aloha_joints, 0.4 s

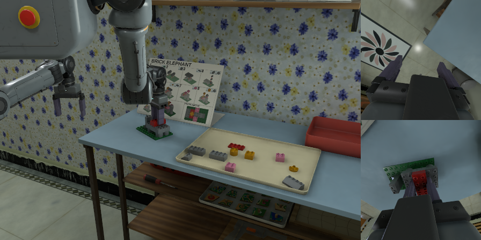R joints 20 -4 -5 68 36 -88 17, 536 -229 68, 0 0 -100, -73 -69 -1, 30. L joints 5 -2 -17 97 0 -103 16, 447 124 131, 0 0 -100, 0 -100 0, 94. Torso joints 562. Base. Camera -807 -444 626, 92 8 -38, 8 -100 -1
[0.094, -0.026, -0.291, 1.693, 0.008, -1.791, 0.284, 1.00, 0.355, -0.066, -0.092, 1.181, 0.632, -1.529, 0.292, 0.32, 0.562, 0.000, 0.000, 0.000]

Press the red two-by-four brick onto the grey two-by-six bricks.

[0.096, -0.027, -0.291, 1.696, 0.008, -1.796, 0.284, 1.00, 0.361, -0.053, -0.105, 1.189, 0.637, -1.552, 0.294, 0.00, 0.561, 0.000, 0.000, 0.000]
